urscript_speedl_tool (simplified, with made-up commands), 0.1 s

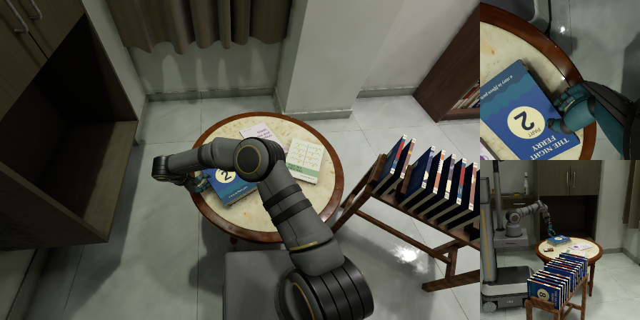R -118 714 440, 66 45 60, -34 89 -30, 26, tips 13 20 104, 20 58 106, 5 58 105. Base. Camera 1234, 0 80 60, 100 0 0

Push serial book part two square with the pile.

speedl(in_tool([0.001, -0.009, 0.015, 0.00, 0.00, 0.00]), a=5)
rq_move(175)
set_thumb([0.000, 0.000, 0.000])
set_index([0.000, 0.000, 0.000])
set_middle([0.000, 0.000, 0.000])
set_base([0.000, 0.000, 0.00])
